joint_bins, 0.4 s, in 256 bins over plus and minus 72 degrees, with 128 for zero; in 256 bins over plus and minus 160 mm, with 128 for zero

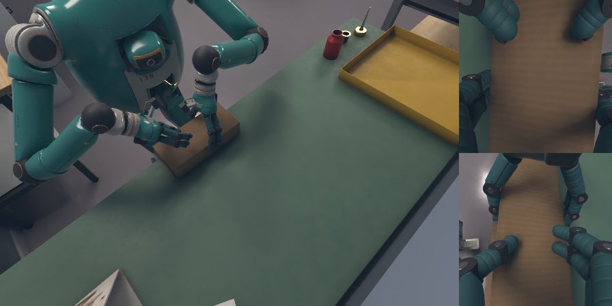R joints 28 45 -13 137 69 -81 58, 369 -103 89, 28 64 -71, 95 -8 30, 40, tips 0 -29 145, 12 28 147, -12 27 147. L joints 61 26 -46 115 58 -95 74, 388 -42 45, 13 -36 -92, -98 9 -18, 103, tips 0 65 146, 12 -56 148, -12 -55 149. Torso joints 473. Base. Camera 812 -307 716, -40 35 -85, 72 69 -6

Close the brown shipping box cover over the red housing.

126 127 127 127 126 130 126 82 128 128 128 128 128 128 128 128 128 127 128 126 129 124 130 128 179 128 128 128 128 128 128 128 128 128 128 128 128 128
